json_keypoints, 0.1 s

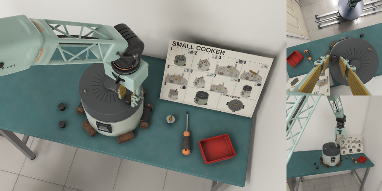R 678 -501 1024, 0 0 -100, 38 92 0, 46. Base. Camera 168 -679 2141, 43 10 -90, 24 -97 0
{"arm": {"points": [677.7, -501.0, 1144.3, 665.1, -531.4, 1024.2, 690.4, -470.4, 1024.3]}, "base": [0.0, 0.0, 0.000]}

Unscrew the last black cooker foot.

{"arm": {"points": [677.5, -500.9, 1133.8, 665.1, -531.3, 1013.8, 690.5, -470.3, 1013.9]}}
